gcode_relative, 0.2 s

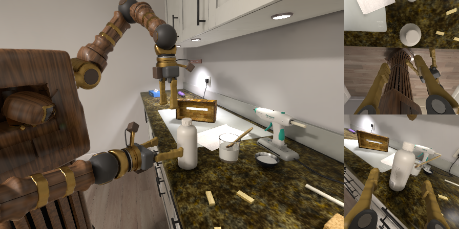R 404 253 117, 22 97 -14, 97 -22 0, 100. L 370 329 244, -1 0 -100, 88 -47 -1, 60. Camera 684 -145 378, -51 81 -30, 85 52 -4

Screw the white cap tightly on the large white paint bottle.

M2
